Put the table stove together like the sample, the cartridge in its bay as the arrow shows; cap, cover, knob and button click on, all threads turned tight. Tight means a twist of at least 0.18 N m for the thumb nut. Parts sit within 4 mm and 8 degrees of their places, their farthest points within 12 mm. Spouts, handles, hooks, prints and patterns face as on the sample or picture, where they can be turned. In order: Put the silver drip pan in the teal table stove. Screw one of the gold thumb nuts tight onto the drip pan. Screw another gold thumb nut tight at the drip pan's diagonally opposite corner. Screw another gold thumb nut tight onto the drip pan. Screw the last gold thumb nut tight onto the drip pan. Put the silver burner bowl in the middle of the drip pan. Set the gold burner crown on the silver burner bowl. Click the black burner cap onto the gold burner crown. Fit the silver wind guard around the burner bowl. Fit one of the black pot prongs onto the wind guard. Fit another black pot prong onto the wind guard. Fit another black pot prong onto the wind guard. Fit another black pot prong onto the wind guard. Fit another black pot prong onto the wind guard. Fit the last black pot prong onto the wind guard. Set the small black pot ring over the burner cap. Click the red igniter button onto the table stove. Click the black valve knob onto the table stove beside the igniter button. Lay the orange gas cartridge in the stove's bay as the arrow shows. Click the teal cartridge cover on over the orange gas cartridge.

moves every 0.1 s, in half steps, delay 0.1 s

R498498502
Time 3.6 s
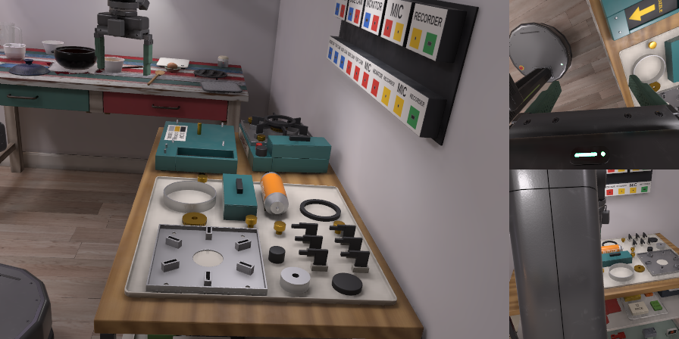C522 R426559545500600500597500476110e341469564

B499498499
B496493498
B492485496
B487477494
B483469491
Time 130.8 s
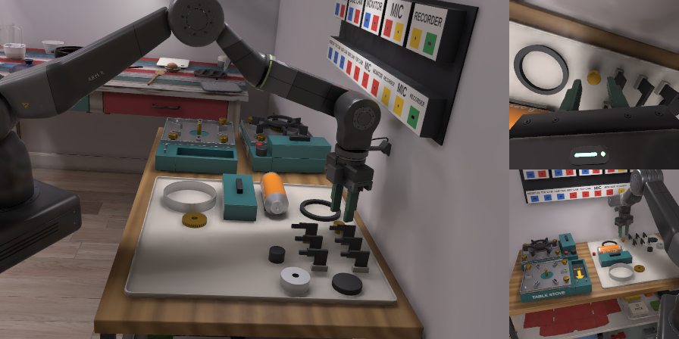C522 R559617486502600500542499409039e474518489

R498530500500500500500
R498516500
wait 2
R496498498500500500460
hold
R498498500
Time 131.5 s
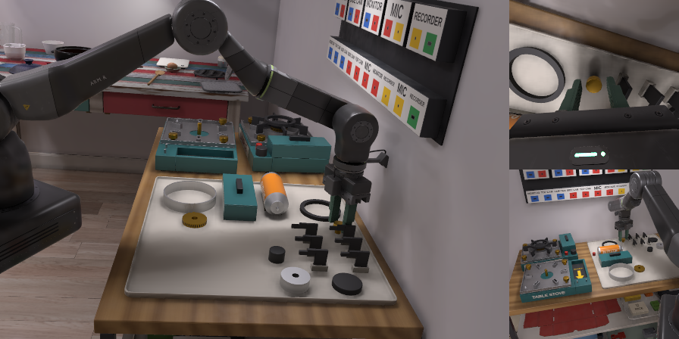C522 R559622486502600500542499409039e475520489

hold
hold
hold
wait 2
R494480504500496500500
R487462513500488500500
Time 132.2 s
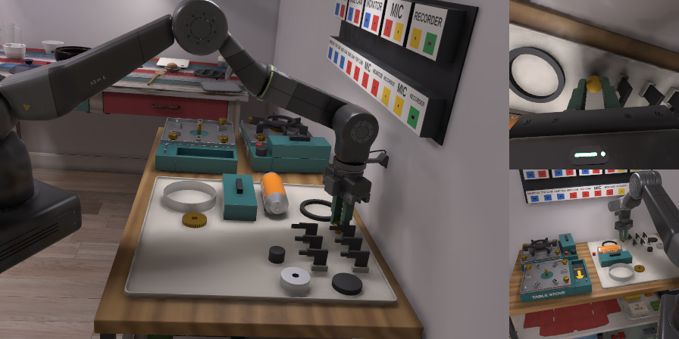C522 R559621487502600500542499409024e474520489

R470452534500474500500
R452450555498458500500
R439452572498444500500
R430458583498436502500
R426466587500434502500
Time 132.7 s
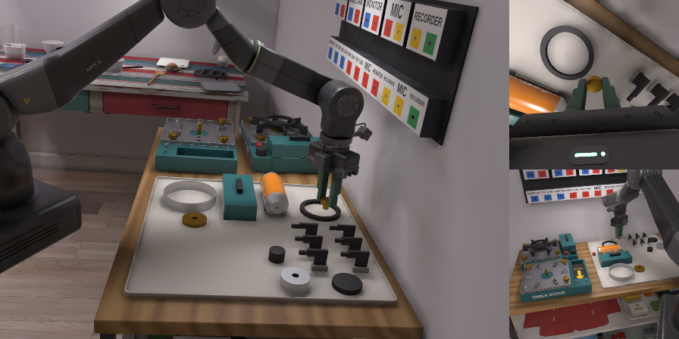C522 R548610500502600500571498430024e464505497

R426470589500432502500
R426472589500432502500
R426474589498432500500
R426478589500432500500
R426480589500430502500
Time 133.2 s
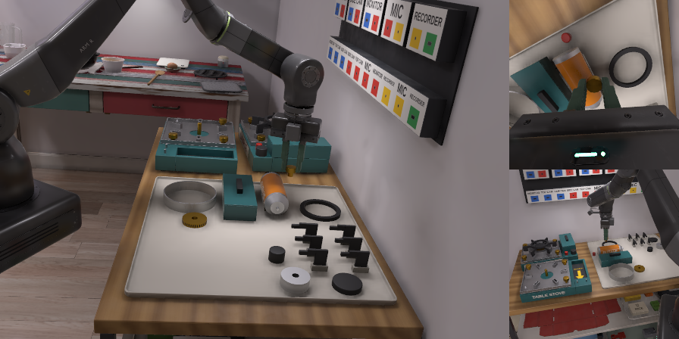C522 R528602524502600499599498486024e449493508

R426480589500430502500
R426482589500432502500
R426484589500432502500
R426486589500430502500
R426486591500430500500
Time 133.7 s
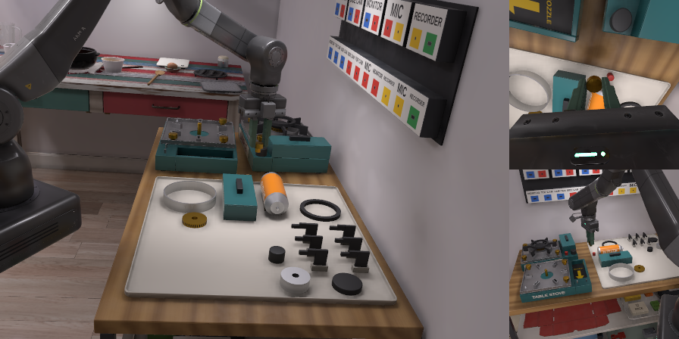C522 R508598548500600499587500549024e437487518

R424488589500432500500
R424490589500432502500
R426490589500430502500
R426492591500430502500
R426494589502432502500
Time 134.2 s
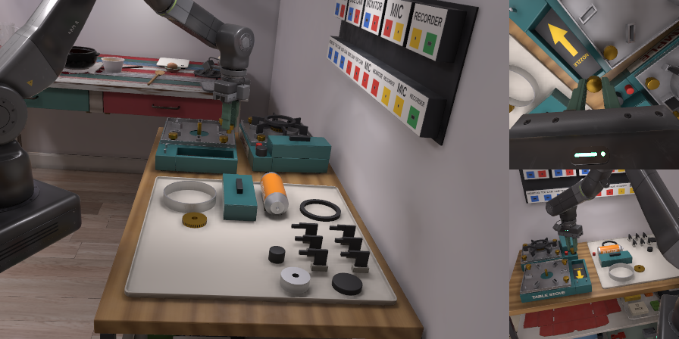C522 R488596573500600498539501592024e425486528

R426496589502432502500
R426498589502430502500
R426500591500430502500
R424504589500432502500
R426508589502432502500
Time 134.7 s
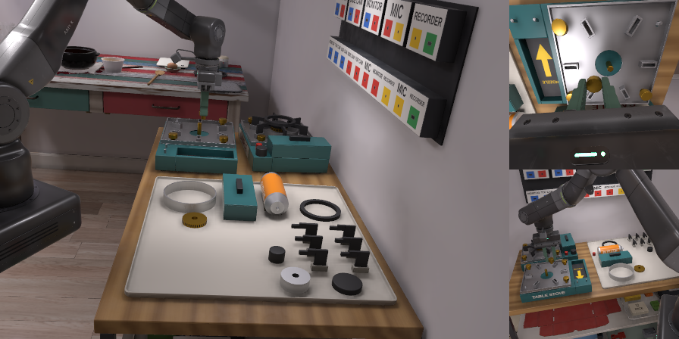C522 R468596597499600498475502597024e415490540

R428514587502432502500
R434520580502438502500
R443526566502448502500
R463530544502466500500
R480528523502482500500
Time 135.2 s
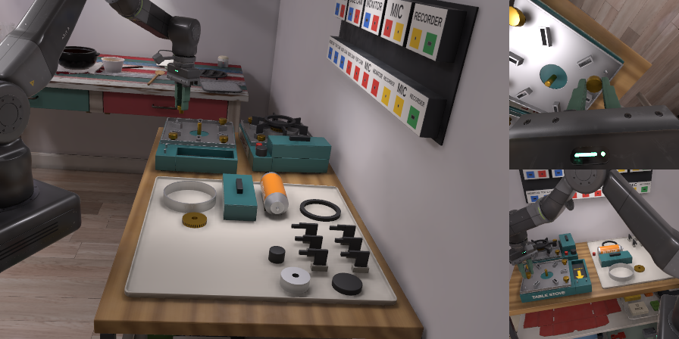C522 R451601618499600498427500569024e408498551

R494516506
R500504500500498500500
hold
hold
hold
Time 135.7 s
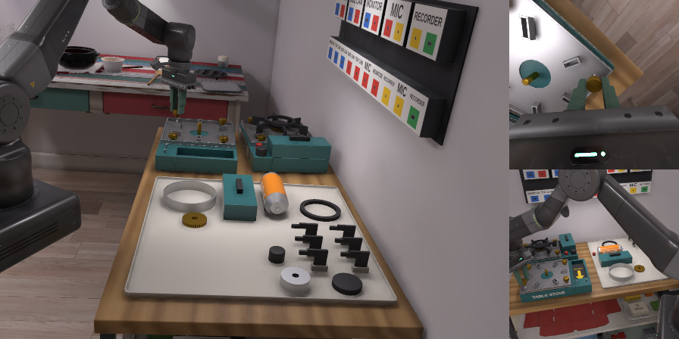C522 R449605620499600498424500565024e408500552

hold
hold
R500498496
hold
R500498498
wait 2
R500504498
R500510500
R498512500
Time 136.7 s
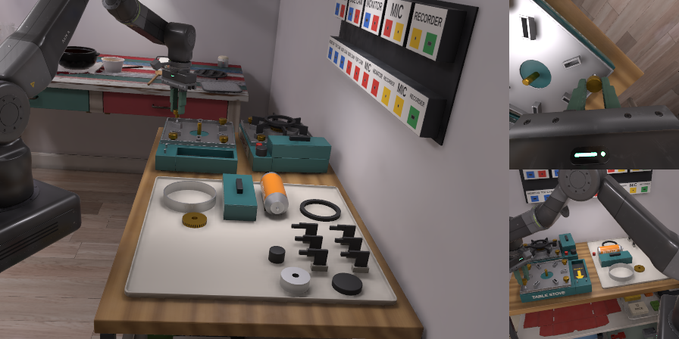C522 R450605620499600498424500565024e408500553

R498510498
R498508498
R500508498500508500500
R500506498500546500500
R500502498500586500500
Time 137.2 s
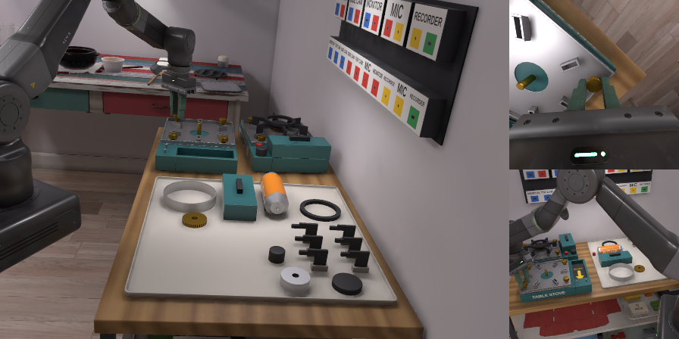C522 R450608620499600498428500570024e408501554

R498500498500604500500
R498500500500608500500
R498500500500610500500
R498500500500610500500
R500500500500608500500
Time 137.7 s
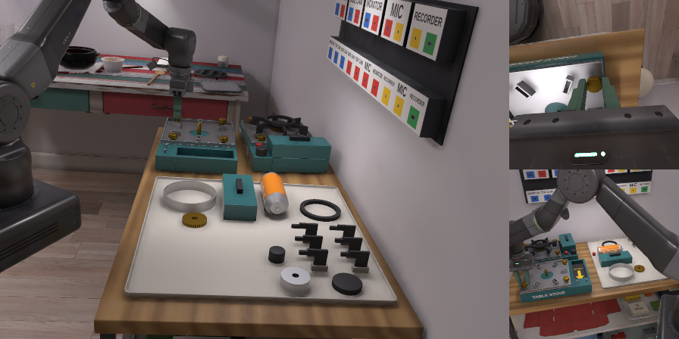C522 R450608620498600500517500599024e408501553

R500500500500608500500
R500500500500610500500
R500500500500610500500
R500500500500608498500
R500500500500608498500
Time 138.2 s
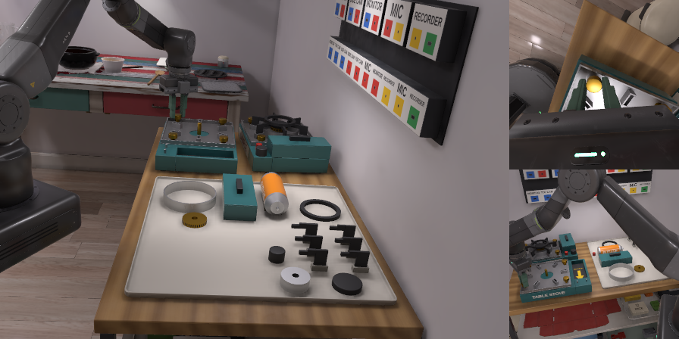C522 R450608620499600502593500538024e408500553

R500500500500610500500
R500500500500610500500
R500500500500610498500
R500500498500608498500
R500500498500608498500
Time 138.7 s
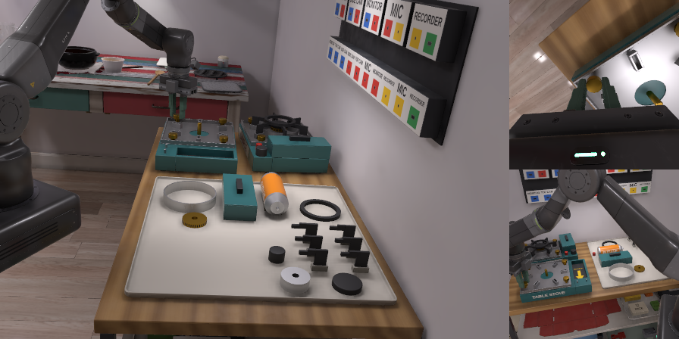C522 R450608620501600501581500441024e408500553

R500500498500610498500
R500500498500610500500
R500500498500608500500
R500500498500608500500
R500500498500610500500
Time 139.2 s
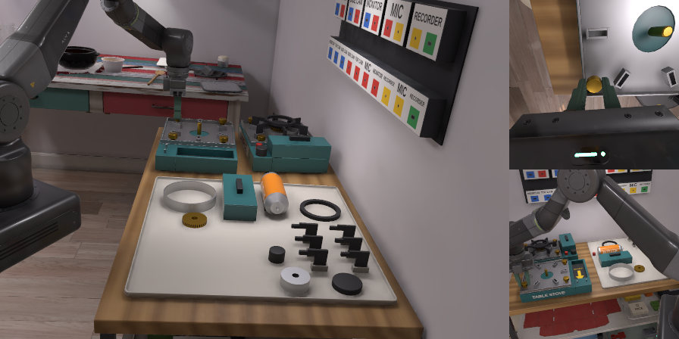C522 R450609620502600500493500400024e407501553

R500500498500610500500
R500500498500610500500
R500500498500610500500
R500500498500608500500
R500500498500608500500
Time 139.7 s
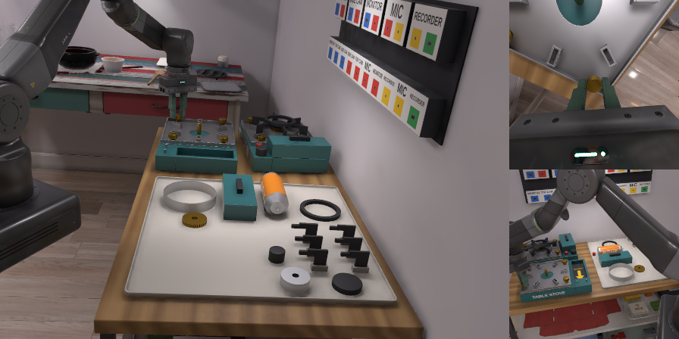C522 R450609620501600498411500454024e408501554

R500500498500602500500
R500500498500566500500
hold
hold
hold
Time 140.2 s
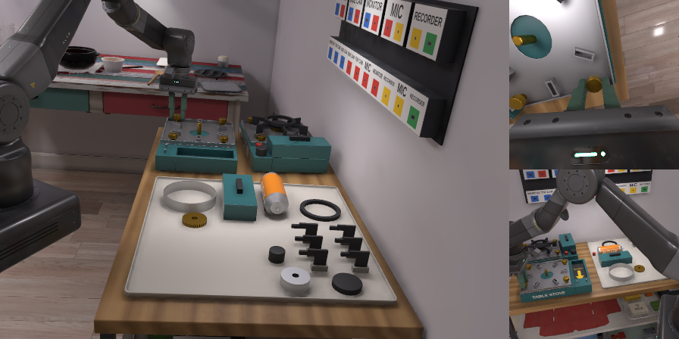C522 R450609620500600498401500511024e408501554

R500500498500500500510
R500500498500500500509
hold
hold
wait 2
R498498498500476500500
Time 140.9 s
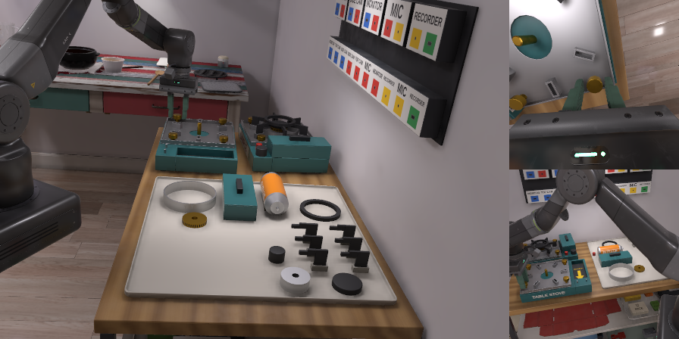C522 R450609620500600498401500511033e408502554

R498498498500436500500
R498498498500408502500
R500498500500398502500
R500498500502396502500
R500498498502396502500
